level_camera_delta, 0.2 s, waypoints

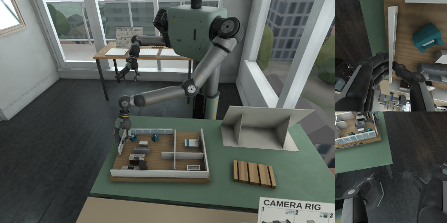R -294 649 1284, -16 70 -69, -98 0 22, 56, tips 0 -37 145, 23 98 133, 0 36 147, -23 100 132. L -287 797 801, -18 91 -37, 98 15 -10, 0, tips 0 8 143, 23 -6 146, 0 -5 146, -23 -5 146. Base. Camera 868, -2 59 81, 100 3 0

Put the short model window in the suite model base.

R501500500500500500501t500499500i500504496m500501500r500505496 L500503500503499496500t500476486i500516492m500513493r500514493 B500500500
